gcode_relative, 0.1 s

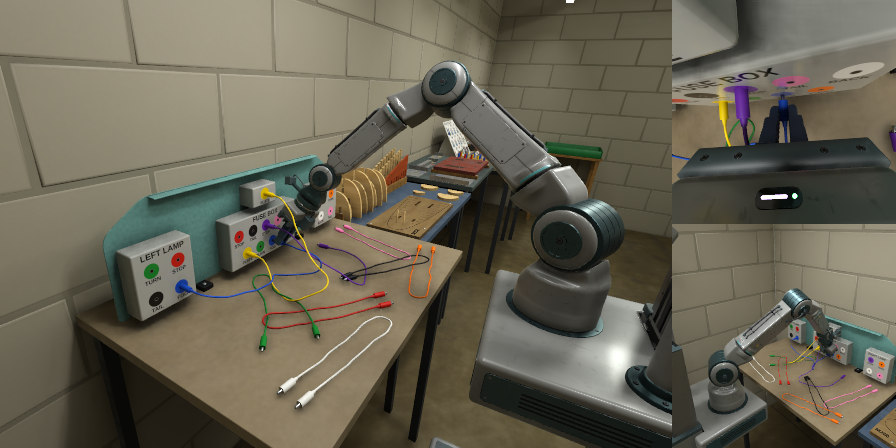R 722 -30 69, 50 19 -84, -6 -97 -25, 12. Base. Camera 173 723 492, 42 -83 -37, -88 -46 4

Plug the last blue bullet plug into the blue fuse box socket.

G91 G1 X3.1 Y0.3 Z0.9 A-0.1 B-0.3 C0.0 S0.3
